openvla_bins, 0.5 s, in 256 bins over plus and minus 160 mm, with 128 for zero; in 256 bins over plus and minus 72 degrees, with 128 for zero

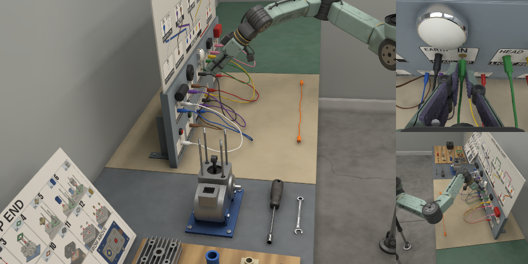R 53 -229 1609, -61 59 53, 21 -52 83, 12. Base. Camera 812, -8 -85 -52

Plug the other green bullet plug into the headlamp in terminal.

120 128 131 128 128 128 0 128 128 128
